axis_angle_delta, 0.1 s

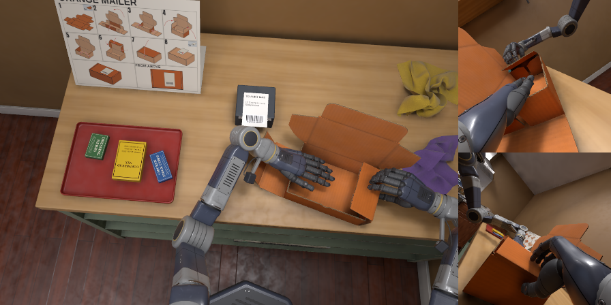R 578 -119 959, 6 77 -64, 5 64 77, 46, tips 15 7 125, 21 66 125, 4 69 124, -12 65 122, -28 67 110. L 549 86 869, -9 -34 -94, -16 93 -33, 29, tips 53 -104 74, 27 -144 97, 4 -154 102, -18 -145 97, -40 -123 85. Base. Camera 191 168 1941, 32 12 -94, 37 -93 1

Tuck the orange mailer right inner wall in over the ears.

right position: 0.1 0.2 -0.4; rotation: -0.99 0.10 0.00 4.5; gripper: 2.8; thumb: 0.0 0.6 0.0; index: 0.0 -0.3 0.0; middle: 0.0 -0.2 0.0; ring: 0.0 -0.3 0.0; little: 0.0 -0.2 0.0
left position: -0.2 0.0 -0.9; rotation: -0.09 0.99 -0.09 1.6; gripper: 3.0; thumb: 0.2 0.1 0.1; index: 0.0 0.0 0.0; middle: 0.0 0.0 0.0; ring: 0.0 0.0 0.0; little: 0.1 0.0 -0.1
base: 0.0 0.0 0.0
